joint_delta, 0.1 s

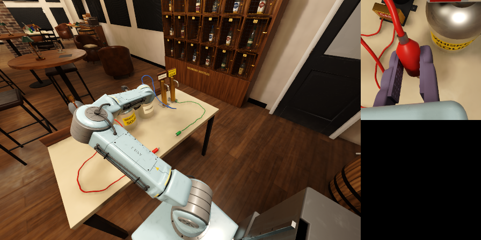R joints -25 57 -77 101 80 101 42, 678 -94 1012, 71 38 -59, 47 -88 0, 21. Torso joints 473. Base. Camera -2 124 1468, 52 -54 -67, -72 -70 0

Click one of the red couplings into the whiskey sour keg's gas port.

R534512526448640516504479 B500500500
